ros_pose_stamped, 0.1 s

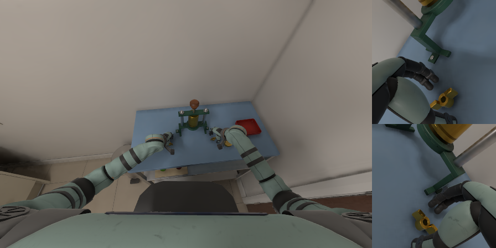R 440 -168 23, 0 0 -100, 89 45 0, 50, tips 12 9 105, 20 71 106, 6 71 106. L 407 101 22, 0 0 -100, -97 24 0, 52, tips 12 -7 105, 20 -73 105, 5 -70 105. Base. Camera 84 0 685, 57 0 -82, 1 -100 0
right_pose: {position: {x: 0.4398, y: -0.1683, z: 0.0229}, orientation: {x: -0.525, y: -0.851, z: 0.000, w: 0.002}}
right_gripper: {position: 0.0498}
right_thumb: {thumb_x: 0.0124, thumb_y: 0.0085, thumb_z: 0.1053}
right_index: {index_x: 0.0203, index_y: 0.0713, index_z: 0.1060}
right_middle: {middle_x: 0.0056, middle_y: 0.0705, middle_z: 0.1055}
left_pose: {position: {x: 0.4073, y: 0.1013, z: 0.0221}, orientation: {x: 0.618, y: -0.786, z: 0.000, w: 0.002}}
left_gripper: {position: 0.0525}
left_thumb: {thumb_x: 0.0121, thumb_y: -0.0066, thumb_z: 0.1048}
left_index: {index_x: 0.0200, index_y: -0.0730, index_z: 0.1050}
left_middle: {middle_x: 0.0051, middle_y: -0.0703, middle_z: 0.1050}
base: {forward: 0.0000, left: 0.0000, turn_left: 0.000}

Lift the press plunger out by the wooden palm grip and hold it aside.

right_pose: {position: {x: 0.4396, y: -0.1693, z: 0.0494}, orientation: {x: -0.525, y: -0.851, z: 0.000, w: 0.002}}
right_gripper: {position: 0.0709}
right_thumb: {thumb_x: 0.0125, thumb_y: -0.0023, thumb_z: 0.1042}
right_index: {index_x: 0.0203, index_y: 0.0818, index_z: 0.1048}
right_middle: {middle_x: 0.0056, middle_y: 0.0812, middle_z: 0.1045}
left_pose: {position: {x: 0.4092, y: 0.1002, z: 0.0497}, orientation: {x: 0.618, y: -0.786, z: -0.001, w: 0.002}}
left_gripper: {position: 0.0611}
left_thumb: {thumb_x: 0.0122, thumb_y: -0.0014, thumb_z: 0.1047}
left_index: {index_x: 0.0197, index_y: -0.0763, index_z: 0.1051}
left_middle: {middle_x: 0.0050, middle_y: -0.0755, middle_z: 0.1049}
base: {forward: 0.0001, left: 0.0001, turn_left: 0.000}
